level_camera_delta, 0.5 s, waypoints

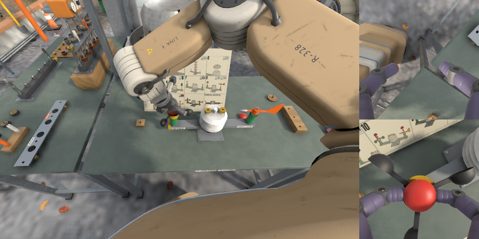R -24 452 374, 21 90 39, 88 -1 -47, 28, tips 0 -22 128, 0 23 128. L -490 346 60, 0 100 0, -67 0 74, 56, tips 0 37 146, 0 -36 146. Base. Camera 598, 0 81 59, 100 0 0

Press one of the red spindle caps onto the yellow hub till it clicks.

R500498500500500500485t500520488i500467480 L500500500500500500501t500501500i500500500 B500500500
